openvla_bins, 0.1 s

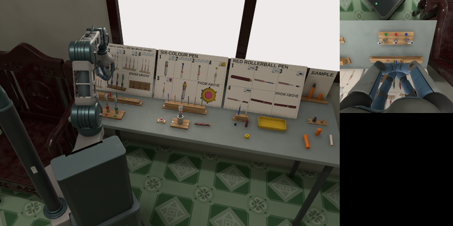R -354 -201 1644, 1 73 68, -52 -58 63, 0, tips 0 -8 157, 9 0 157, 0 10 158, -10 0 158. Base. Camera 1181, -1 -74 -68

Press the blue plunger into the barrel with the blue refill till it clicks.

115 135 121 128 128 128 0 128 128 128 128 128 128 128 128 127 128 128 128 128 128 128
